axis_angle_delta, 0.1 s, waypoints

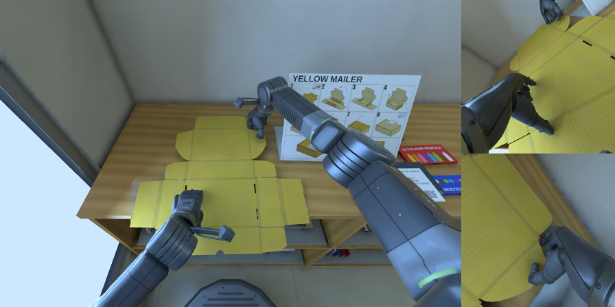R 646 -98 40, -28 -8 -96, 92 26 -29, 28, tips 16 17 107, 17 76 108, 6 43 74, -10 40 66, -21 39 59. L 343 94 16, 20 0 -98, -98 -2 -20, 72, tips 15 12 123, 15 -106 124, 6 -43 74, -10 -40 66, -21 -39 59. Base. Head 0 47. Camera 87 0 571, 66 0 -75, 0 -100 0

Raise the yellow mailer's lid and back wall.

right position: -1.2 -0.1 0.1; rotation: -0.06 -1.00 -0.06 0.6; thumb: 0.0 0.0 0.0; index: 0.0 -0.1 0.0; middle: 0.0 0.0 0.0; ring: 0.0 0.0 -0.1; little: 0.0 0.0 0.0
left position: 0.0 0.0 -0.1; rotation: 0.40 0.92 0.03 0.7; gripper: 7.2; thumb: 0.0 -0.1 0.0; index: 0.0 0.0 0.0; middle: 0.0 0.0 -0.1; ring: 0.0 0.0 -0.1; little: 0.0 0.0 0.0
base: 0.0 0.0 0.0
head: 0.2 -0.4
